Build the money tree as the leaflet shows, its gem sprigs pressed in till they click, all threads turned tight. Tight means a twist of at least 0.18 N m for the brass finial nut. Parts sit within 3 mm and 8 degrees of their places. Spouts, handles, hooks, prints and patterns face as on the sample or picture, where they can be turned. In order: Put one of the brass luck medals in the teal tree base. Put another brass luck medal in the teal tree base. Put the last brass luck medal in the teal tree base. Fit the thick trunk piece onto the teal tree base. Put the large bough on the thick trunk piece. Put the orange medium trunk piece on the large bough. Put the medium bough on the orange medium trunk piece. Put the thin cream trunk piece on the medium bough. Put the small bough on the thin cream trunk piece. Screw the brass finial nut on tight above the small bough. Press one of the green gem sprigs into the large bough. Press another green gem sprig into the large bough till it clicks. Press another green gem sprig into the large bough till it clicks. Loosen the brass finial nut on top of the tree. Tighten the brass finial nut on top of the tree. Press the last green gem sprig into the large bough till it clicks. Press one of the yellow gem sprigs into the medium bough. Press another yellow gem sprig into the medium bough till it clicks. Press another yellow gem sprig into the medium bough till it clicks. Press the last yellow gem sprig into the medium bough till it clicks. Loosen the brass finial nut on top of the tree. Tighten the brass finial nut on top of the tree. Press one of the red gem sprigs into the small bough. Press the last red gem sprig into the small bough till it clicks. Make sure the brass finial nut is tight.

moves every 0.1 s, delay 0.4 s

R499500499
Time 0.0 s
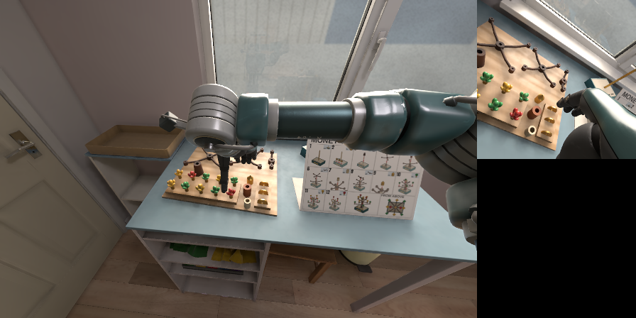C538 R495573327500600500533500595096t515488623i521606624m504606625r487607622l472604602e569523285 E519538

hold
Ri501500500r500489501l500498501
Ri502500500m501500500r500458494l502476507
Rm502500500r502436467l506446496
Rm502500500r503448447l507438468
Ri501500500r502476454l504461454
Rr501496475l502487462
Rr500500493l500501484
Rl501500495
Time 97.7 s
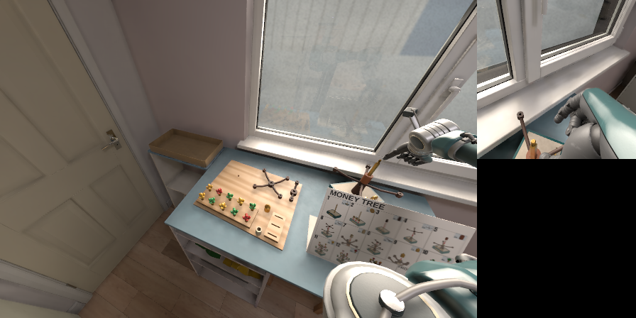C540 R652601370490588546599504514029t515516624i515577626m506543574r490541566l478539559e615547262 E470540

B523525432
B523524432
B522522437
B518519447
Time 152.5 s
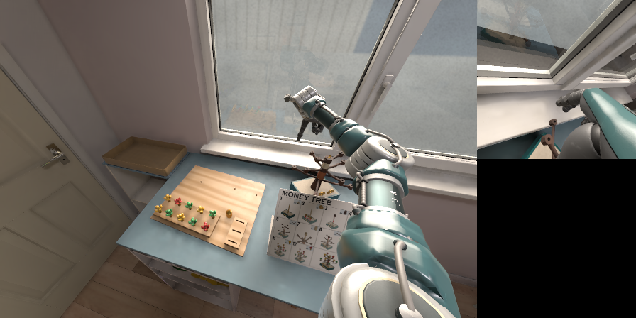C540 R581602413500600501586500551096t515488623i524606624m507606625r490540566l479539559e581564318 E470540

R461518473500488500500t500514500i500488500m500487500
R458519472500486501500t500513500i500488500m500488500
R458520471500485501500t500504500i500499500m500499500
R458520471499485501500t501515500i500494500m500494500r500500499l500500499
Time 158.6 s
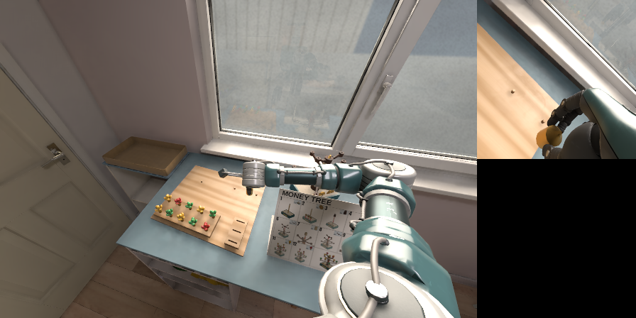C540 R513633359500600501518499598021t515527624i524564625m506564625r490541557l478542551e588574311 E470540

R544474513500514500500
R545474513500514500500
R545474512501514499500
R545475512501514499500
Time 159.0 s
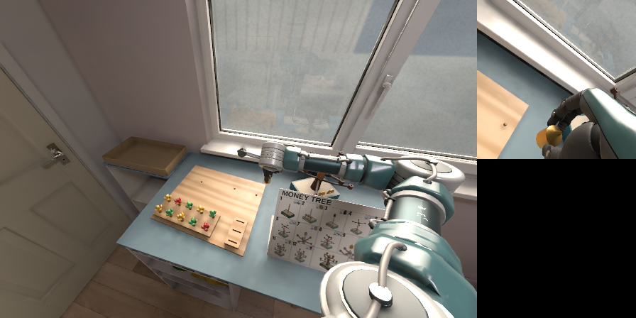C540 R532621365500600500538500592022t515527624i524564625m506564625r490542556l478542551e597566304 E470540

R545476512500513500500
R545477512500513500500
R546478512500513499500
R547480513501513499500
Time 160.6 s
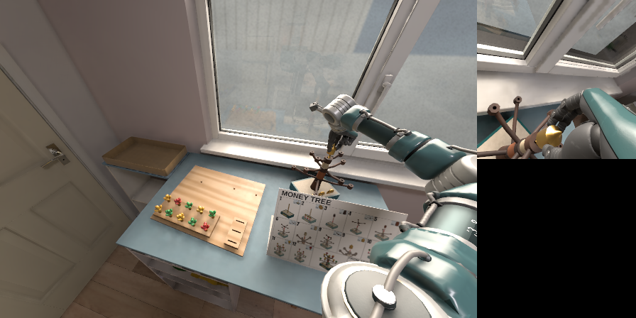C540 R599601385500600500586500551022t515527624i524564625m506564625r489542556l478542551e605558292 E470540

R501504498
R500503498
R499503497
R499504497
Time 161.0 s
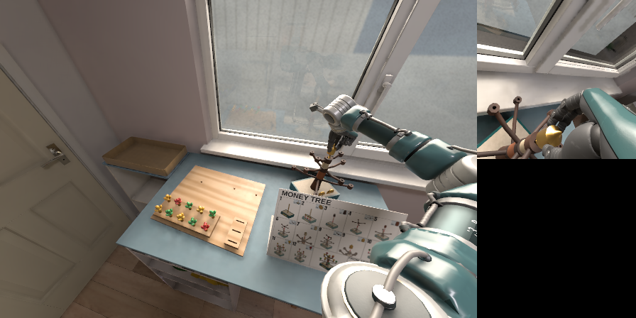C540 R599601385500600501586499551022t515527624i524564625m506564625r489542556l478542551e605557292 E470540

R499505498
R499506498
hold
R500500498
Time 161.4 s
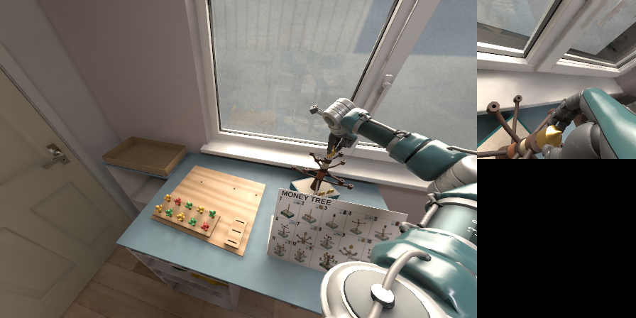C540 R599603385500600501586499551022t515527624i524564625m506564625r489542556l478542551e605557292 E470540

hold
hold
hold
hold
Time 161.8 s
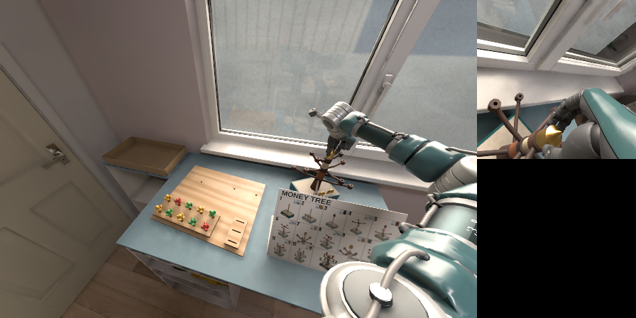C540 R599606385500600501586499551022t515527624i524564625m506564625r489542556l478542551e605557292 E470540

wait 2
R499499497500504500500
R499498497500509500500
R499498498500514500500
R499499498500517500500
R499498498500522500500
R499498498500526499500
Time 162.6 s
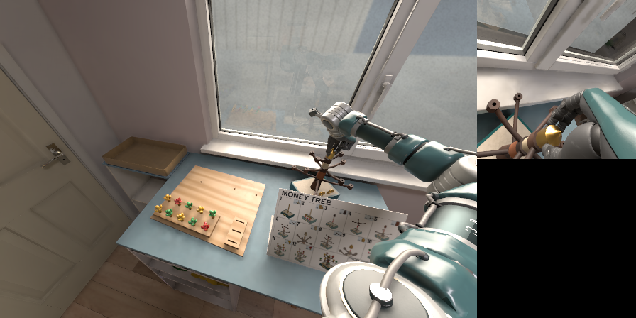C540 R599606385500600501587499549022t516528624i524565626m506564625r489542556l478542551e605558292 E470540

R499499498500527499500
R499499498500526499500
R499498497500516500500
hold
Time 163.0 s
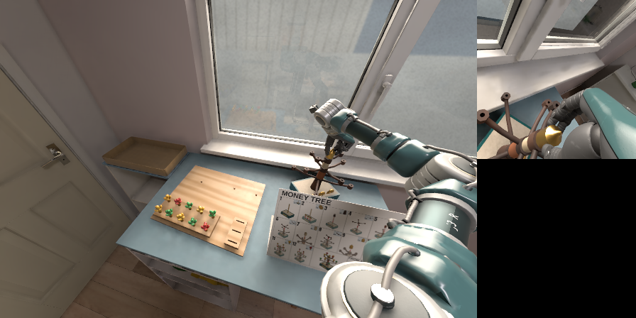C540 R599606385500600500597500525022t516527624i524565626m506563625r489542556l478542551e601561298 E470540

hold
hold
hold
R499500499500499499500t500510498i499494499m500495498
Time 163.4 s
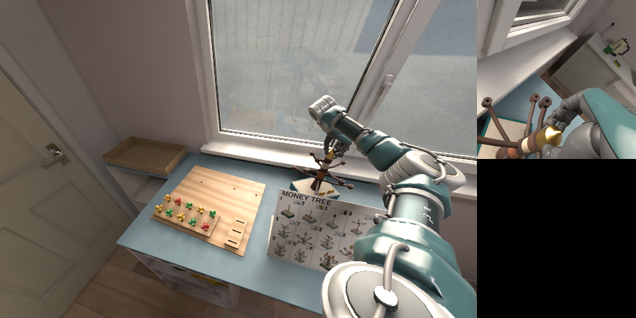C540 R600606385500600499600500490022t516527624i524565626m506564625r489542556l478542551e595565306 E470540

R498501500500496499500t500499500i500499500m500499500
R498501500500490500500i500501500m500501500
R499501500500482501500t500498500i500502500m500501500
R499501500500466503500t500498500i500502500m500502500
R500500499499452505500t500497500i500503500m500502500
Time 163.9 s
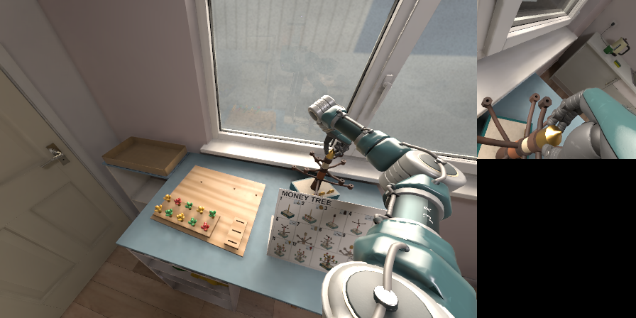C540 R599606385501600499600499491022t516527624i524565626m506563625r489542556l478542551e595565306 E470540

R500498497497446506500t500495500i500506500m500507499r500500503l501498502
R499498497496445506500t500497500r500499504l500499503
R499498499496448505500m500504500r501497505l501498505
R499498500496451504500m500501500r500499506l500499504e507495486
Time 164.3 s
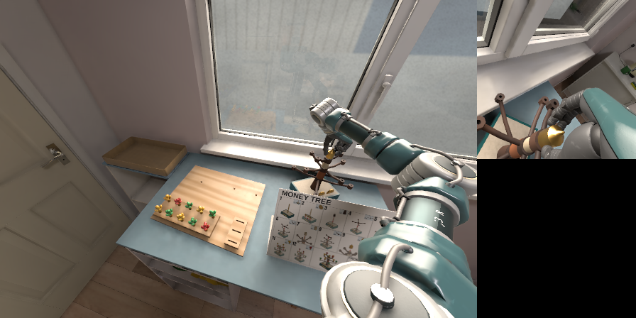C540 R599607386500600499598500521027t516525624i524567626m506567626r489542556l478542551e600562300 E470540

R500499500496453503500i500500499
R500499500495454502500r500501503l500500502
R499499499495453500500r500500502
R497499499495452500500r500500502l501500502
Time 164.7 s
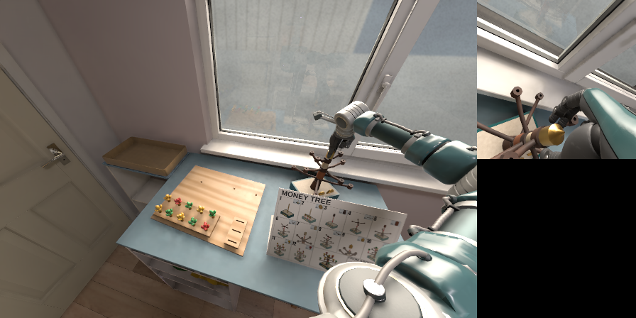C540 R599607386496600492553509584036t516521624i524573626m506573625r490541560l478540554e608553287 E470540

R497499498495451499500
R497500497495448497500r500500501
R497499497495445496500
R497500496496444496500
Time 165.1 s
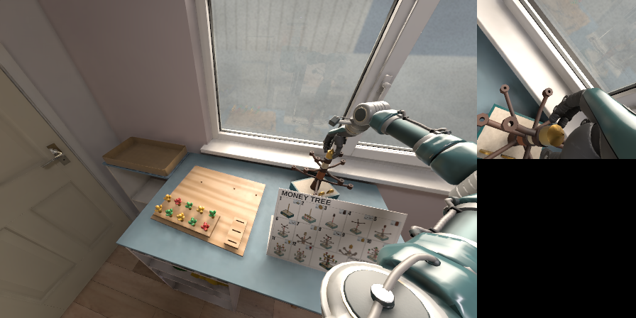C540 R599607385503599484486517598036t515521624i524572625m506573625r490541565l478540558e608555287 E470540

R498500495497444495500l500499501
R499499494498443494500
R499499494499446494500
R499499495499465496500
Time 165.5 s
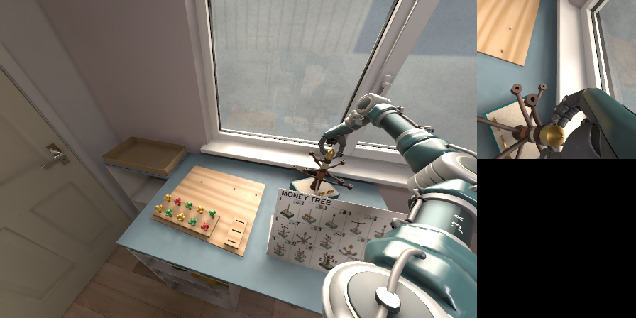C540 R599606385519597485423524559036t516521624i524573625m506573625r490540566l479540559e600561300 E470540

R500499496500487498500
R500499496500498499500
hold
R499500498t499502500i500499500m500498500
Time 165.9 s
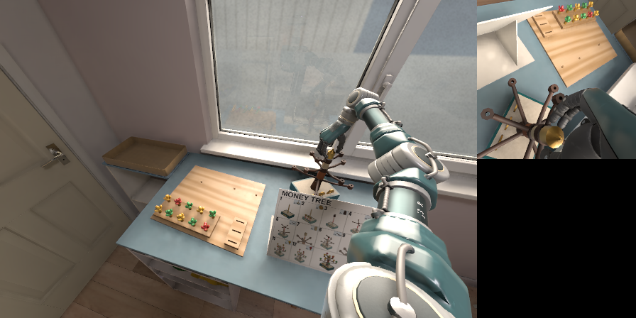C540 R599607385531595506407532483036t516521624i524573625m506573625r490540566l479539560e589563311 E470540

R499500498500501500500t499505500i500496500m500495500
R499500497500503500500
R499499497501509500500t500505500i500496500m500495500e502498499
R500499498501517499500i500496500m500501500
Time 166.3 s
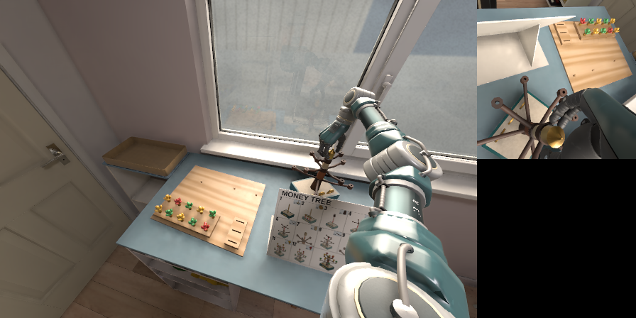C540 R599607385532594509410533472036t516521624i524573625m506573625r490540566l479539560e588563312 E470540

R500499498501534499500t501508498i499498500m500496499r500500499l500501499
R500500499501550499500t502515496i499494499m500491497r500500497l501500497
R500499500501557499500t502518494i499493498m500489496
R501499500501559499500i499492498m500488496r500500497l501501497
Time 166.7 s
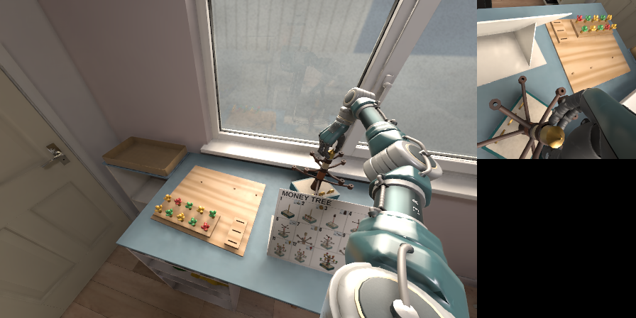C540 R600607385532594507408533478028t515525625i524569625m506569626r490540566l479539560e589563312 E470540

R501499500501560499500t502520494i499491497m499486495r500500497l501501497
R502499500501560499500t502521494i498490498m499485495
R502499499501559499500i498491498r500500497l500500498
R503499499501559499500t501520494m500486495r500500497l500500498
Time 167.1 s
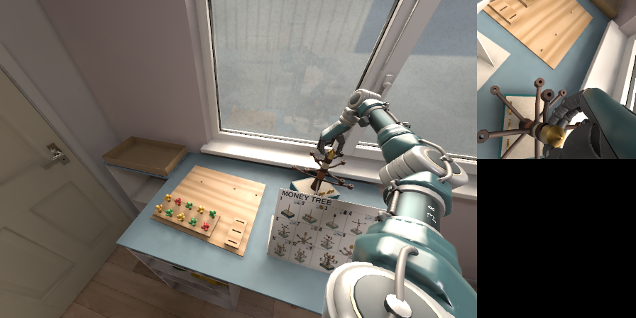C540 R599607385531594486414534539025t515528624i524567625m506570626r490540564l479539557e595563306 E470540

R503499498501559499500t501516495i499493498m500489496l500500498
R503499497500560499500t500512497i499495499m500491497r500501497l500501498
R503499497500560499500t500508498i500497499m500493498l500501498
R503499497500559499500m500492497
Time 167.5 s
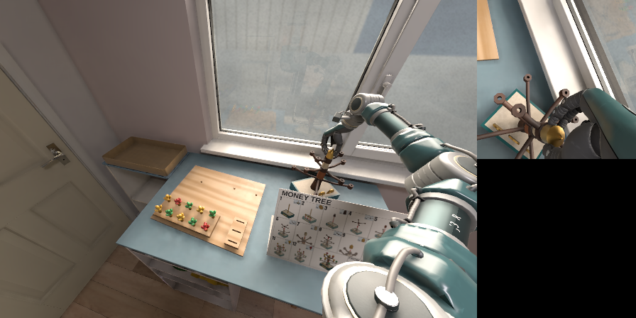C540 R599607385508594467476534591025t515528624i524567625m506569626r490540561l479540555e602560298 E470540

R503499496500559499500t500507498m500493498r500501499l500501499
R502499495500560499500i499498499e490506515
R501499495501560500500t500510498r499501499e488506517
R500499495501557500500t500511497i499498499r499501499e486506518
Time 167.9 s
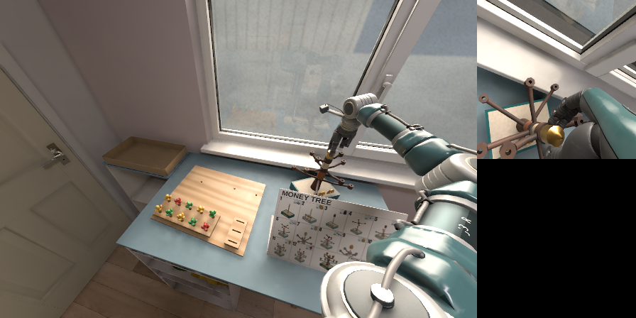C540 R599607385480594473556534576025t515528624i524567625m506569626r490541557l479541552e603559296 E470540

R500499496500537499500t500514497i499496500m499494498e488505514
Rt501517495i500495499m499493497
R500499498500502500500t501518495m500492497r500501500
R500499497500500501500t501516495
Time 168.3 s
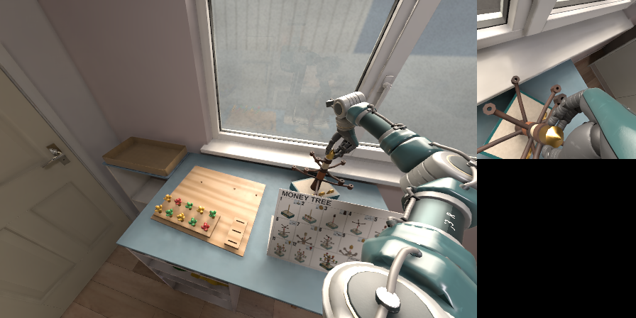C540 R600607385466594499594534504026t515526624i524566625m507567625r490542557l478542551e600561300 E470540

Rt501515496m500493497
Rt501512497i499497499m500495498
R500499498500498500500t500505499i500499500m500498499
R500499498500496500500t500499500i500501500m500501500
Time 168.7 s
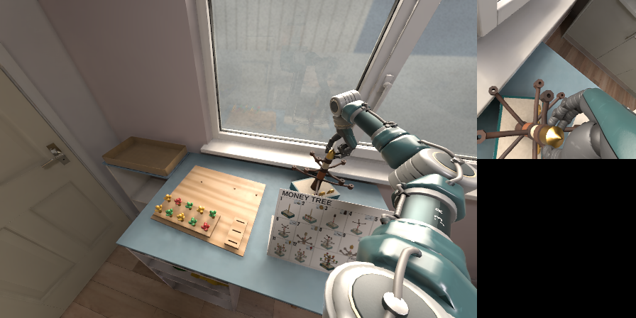C540 R600607385469594510591533473024t514527624i524566625m506567625r490542556l478542551e597562303 E470540

R500499499501490501500i500501500m500502500
R500499499501483501500t500499500i500502500m500503500
R499499500500467501500t500498500i500503500m500503500
R498499501499450501500t499498500i500503500m500503500
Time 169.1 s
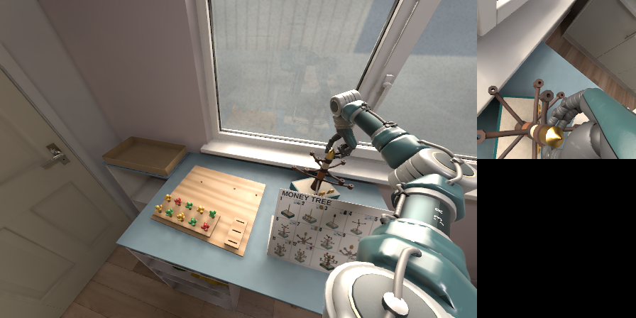C540 R600607385468594509590533473025t515526624i524566625m506567625r490543556l478542551e597562304 E470540

R498499501500442501500t499497499
R497499500500441501500t499498500m500502500r500499500
R496499500500441501500t500499500i500501500r500499502l500499501
R495499500500441501500i500502500r500497504l501498505
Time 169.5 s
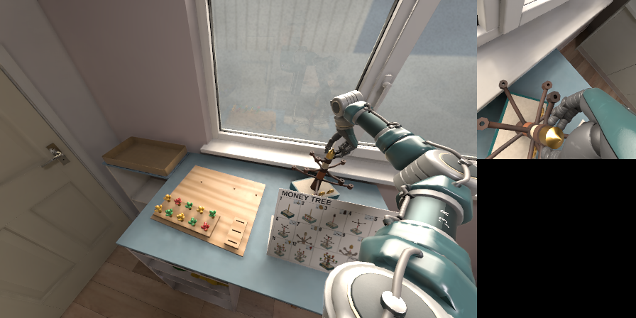C540 R600607385466594500594534500030t515524625i524568625m506570625r490543556l478542551e599561301 E470540

R496499499500441500500i500502501r500498506l500499504
R496499498500440500500r500500504l500499503
R497499497500440501500r500500503l501498503
R497499496500441501500r500500502l501498503
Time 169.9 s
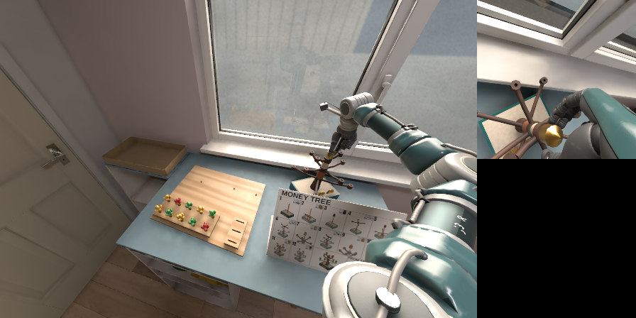C540 R599607386478594474560534572035t514521624i524570625m506572625r490542557l478541551e602560297 E470540

R497499496500441501500r500499503
R497499495499440500500r500500502e483506522
R497499495499440500500r500500502l500501501e480502524
R498498495500441501500e477504523
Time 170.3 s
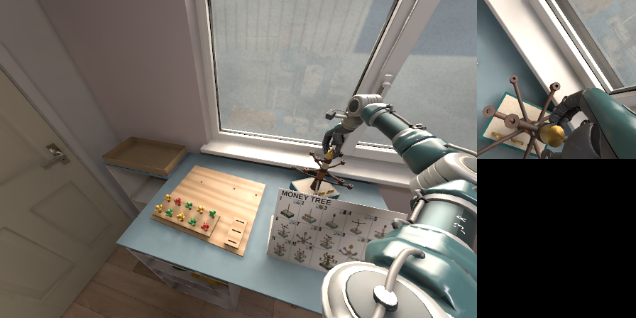C540 R599607385507594467481534592036t514521624i524572626m506572625r490541562l478539556e602560298 E470540

R500499494500441501500l500501501e477503524
R501501493499443500500
R500498495499463500500
R499498497500486500500
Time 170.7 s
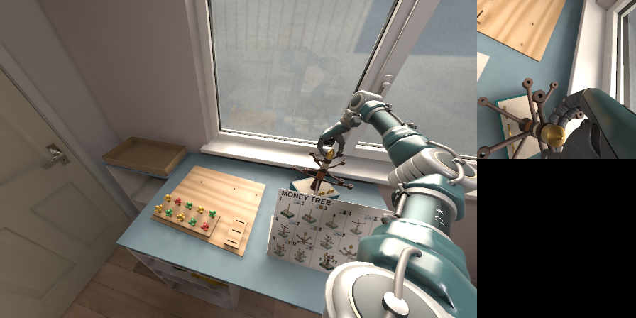C540 R599607385530594484416534543036t514521624i524572626m506572625r490540565l479538558e596562305 E470540

hold
hold
hold
hold
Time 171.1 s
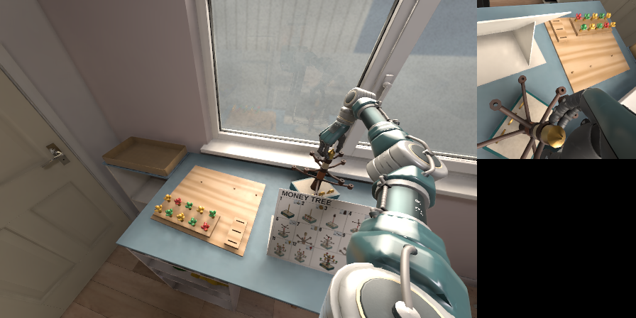C540 R600607385532594509409533474036t514521624i524572626m506572625r490540566l478539559e589562312 E470540

R498500497
R498500496
hold
hold
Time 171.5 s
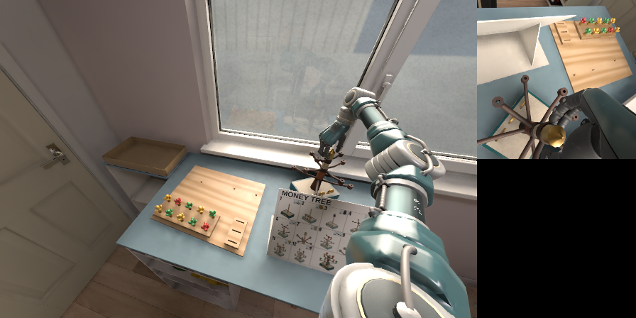C540 R600607385532594510410533472036t514521624i524572626m506572625r490540566l478539559e589562312 E470540

hold
R498499498500501500500t501505500i499494500m500495500
R498499499500504500500
R498499499500510500500t500505500
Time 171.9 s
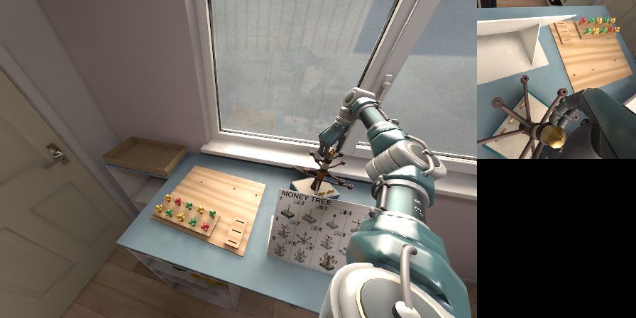C540 R600607385532594510410534472036t514521624i524572626m506572625r490540566l478539559e589563312 E470540

R498500498500518500500m500499500
R499500499501535499500t501511497i499494498m500496498r500500498l501500499
R499499500501550499500t502519494i499490497m500492497r500500497l501500497
R500499500501558499500t502521493i499489496m500491496
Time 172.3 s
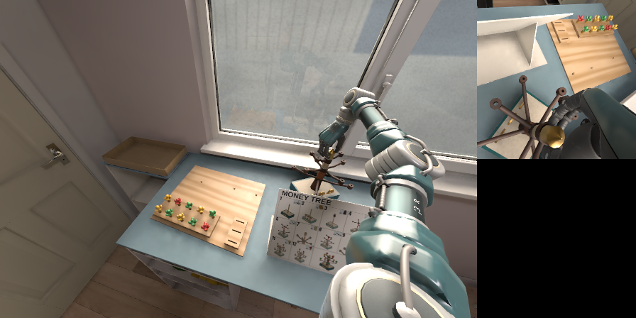C540 R599607385532594508409533477028t515525624i524568626m506569625r490540566l478539559e589562312 E470540

R500499500501559499500m499490497r500500497
R501499500501559499500r500500497l501500498
R502498500501560499500t503521493m499489496l501501498
R502499500501560499500r500500497l500501498
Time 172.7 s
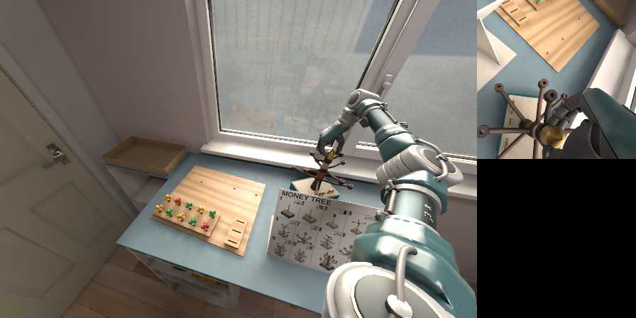C540 R599607385532594488411534531025t515527624i524566625m506569625r490540564l479539557e593563308 E470540

R502499499501559499500l500500498
R503498498500559499500t502520494i498491498r500501497l500500498
R503499498500560499500t502519494l500501498
R502499497500560499500
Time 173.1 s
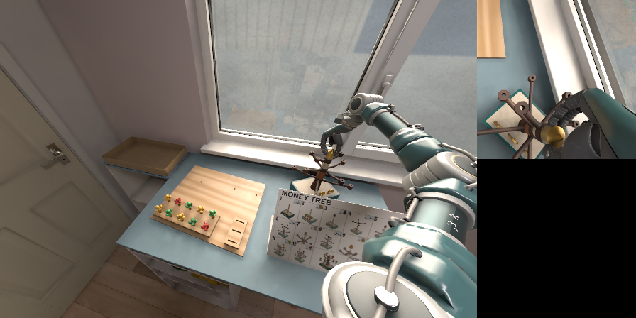C540 R599607385511594468468534589024t515528624i524565625m506569625r490540561l479540555e601561299 E470540

R502498496500560499500t501518495m500490497r500501498l500501499
R502499495500559499500t501517495i499491498m501491497l500501499
R501499495501559499500t501516495i499492498r500501499e489505515
R501498494501560500500t501515496m500492497r499502499e487505518
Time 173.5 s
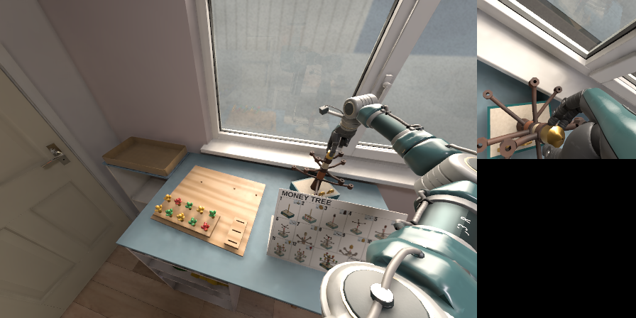C540 R599607386482594471549534581024t516528624i524566625m505568625r490541558l479540552e603559296 E470540

R500499495501555500500t501514496i498493498m500493497e486507519
R500499496500534500500t500513496e489505514
R499498497500513500500i499494498m500494498
Rt501514496m500493498
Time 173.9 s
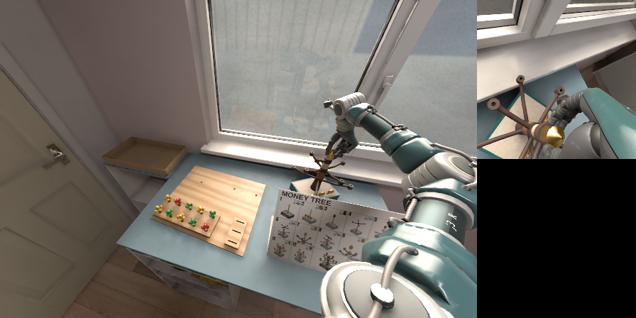C540 R600608385467594496593533513024t515528624i524566625m506568625r490542556l478542551e601562299 E470540

Rt501516496i499493498
Rt501513497i499494499m500494498
R500499497500498501500t500504499i499498499m500498499
R500499498500496501500t500499500i500501500m500501500
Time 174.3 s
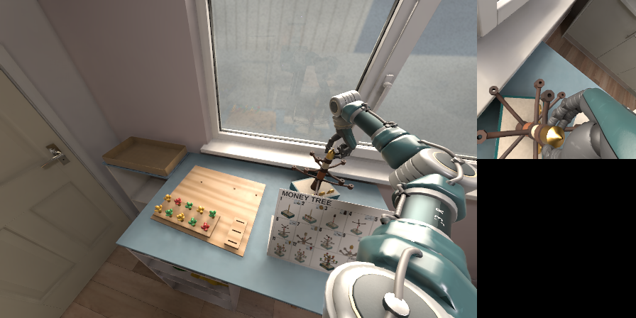C540 R600607385468594510590533473025t515527624i524565625m506568625r490543556l478542551e597562303 E470540

R500499498500490500500t500499500i500501500m500502500
R499499499500481500500t500498500i500502500m500503500
R499499500500465501500t499498500i500502500m500503500
R498499501500450501500t499498500i500503500
R498499501500442501500m500501500
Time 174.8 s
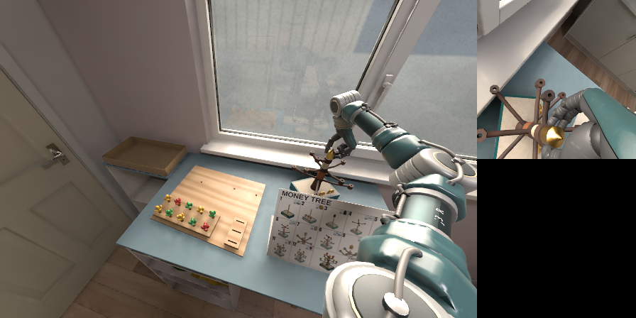C540 R600607385467594509591534476026t516526624i524566625m506568625r490543556l478542551e597562303 E470540

R497499500499441500500t500499500i500503500r500498502l500499502
R496499500500441500500t500499500r500499504l501498503
R496499500500441501500t500499500r500497504l501498506
R496499498500441501500t500499500r500499506l500499504
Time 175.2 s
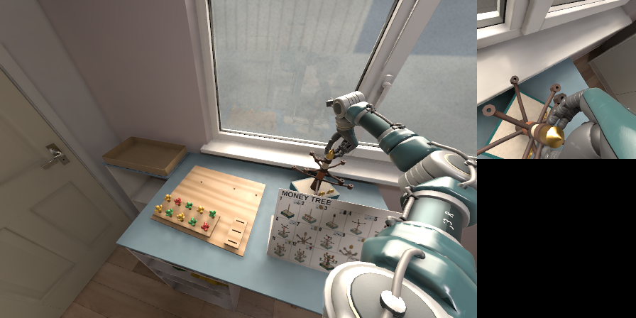C540 R599607386467594492591534522031t515524624i524569625m506571625r490543556l478542551e600561300 E470540

R496499497500440501500t500499500m500501500r500499503
R497499497500440500500r500500502l500500502
R497499497500441500500r500500502
R497499496499441501500l501500502
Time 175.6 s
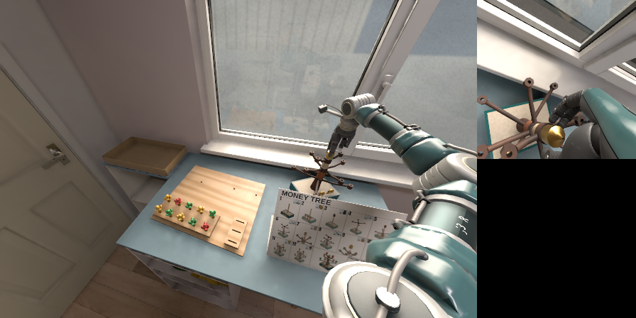C540 R599607386482594471550534580034t515523624i524572625m506571625r490541559l478540553e603559296 E470540

R497499495499440501500r500500502
R498499494500440501500r500500502e481505523
R499499494500441500500l500500501e479502523
R500499494500441500500e477501524
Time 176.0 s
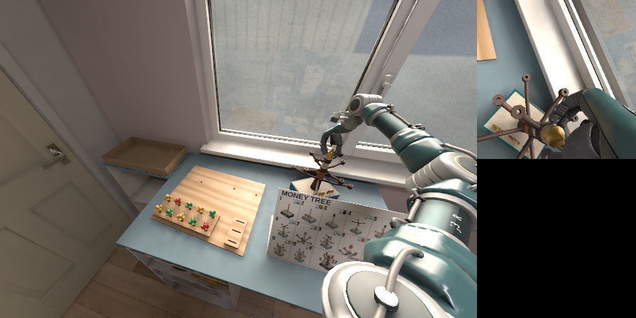C540 R599607386514594470460534585035t515522624i524572625m506572625r490540563l478539558e601561299 E470540

R500499494499444500500e477499523
R499499496499465500500
R499499497500488500500
hold
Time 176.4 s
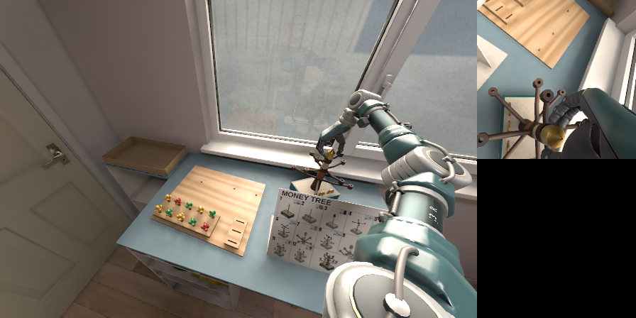C540 R599607385533594492408533522035t515522624i524572625m506572625r490540566l479540559e594563307 E470540

R500499496500500500500
hold
hold
R498500498500502500500t500502500i499498500m500498500
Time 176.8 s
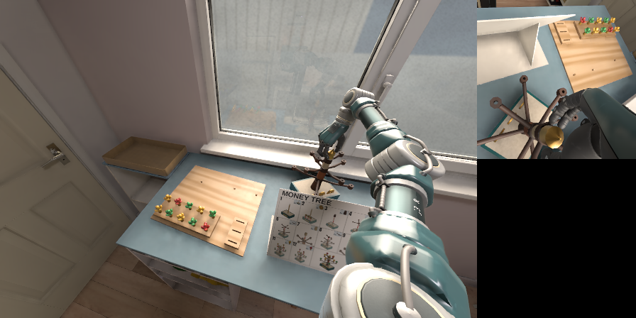C540 R599607385532594510410533472035t515522624i524572625m506572625r490540566l478539560e589562312 E470540

R499500498500504500500t500504500i499496500m500496500
R499500498500510500500t500504500i500496500
R498499498501518499500t500504500i500496500m500496500
R499499499501535499500t500499500i500501500m500501500
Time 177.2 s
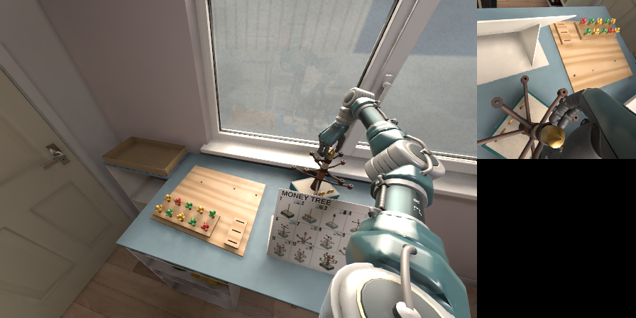C540 R599607385532594510410533472035t515522624i524572625m506572625r490540566l478539560e589562312 E470540

R499499500501551499500t501512497i499495499m500496499r500500499l501500499
R500499500501558499500t503522493i499490497m500491497r500500497l501500497
R500499500501559500500t504531489i498485496m500486495
R501499500501559500500t504531488i498485495m500484494r500500497
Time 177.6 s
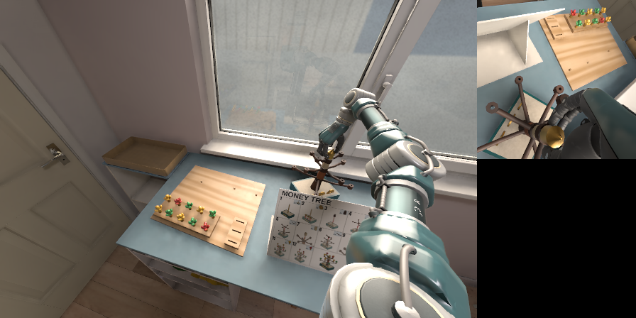C540 R599607385533594506407533482029t515525624i524568625m506569625r490540566l478539560e590563311 E470540

R501499500501559499500t504532487i498485495m499483493r500500497l501500498
R501499499501560498500t504530489i498486496m499484494l501500498
R501499499501560499500t503525491i498488497m499486495r500500497l500500498
R502499499501559499500t503516495i499493498m500490496r500500497l500500498
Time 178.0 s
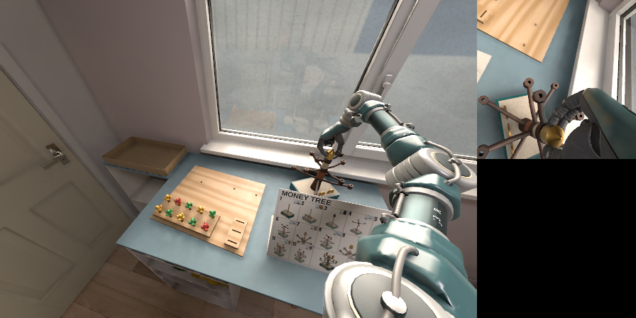C540 R599607385526594478426534558025t515527624i524566625m506569625r490540563l479540557e597562303 E470540

R502499498500559499500t502513497i499494499m500492498l500500498
R502499497500560499500t502511497i499495499r500501497l500501498
R502499497500560500500t502510498m500493498l500501498
R502499496500559500500
